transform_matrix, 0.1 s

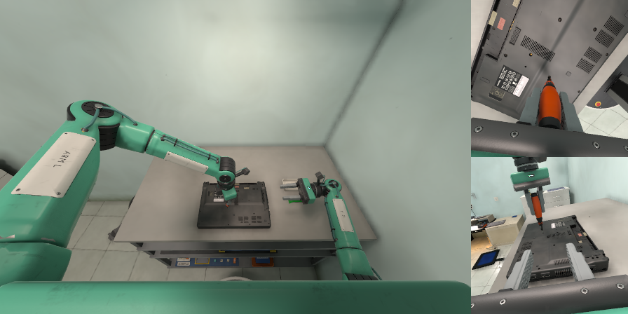R 526 -229 118, -1 99 -12, 100 1 0, 50. L 488 34 122, 0 0 -100, -94 -35 0, 26. Base. Head 0 46. Camera 136 -1 760, 69 0 -72, 0 -100 0
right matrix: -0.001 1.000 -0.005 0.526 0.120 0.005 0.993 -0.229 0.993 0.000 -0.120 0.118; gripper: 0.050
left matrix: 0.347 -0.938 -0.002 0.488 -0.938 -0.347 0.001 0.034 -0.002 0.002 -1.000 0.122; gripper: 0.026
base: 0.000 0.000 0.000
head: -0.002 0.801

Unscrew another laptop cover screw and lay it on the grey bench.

right matrix: -0.001 1.000 -0.005 0.526 0.120 0.005 0.993 -0.228 0.993 0.000 -0.120 0.118
left matrix: 0.380 -0.925 -0.003 0.488 -0.925 -0.380 0.002 0.033 -0.003 0.002 -1.000 0.117; gripper: 0.000
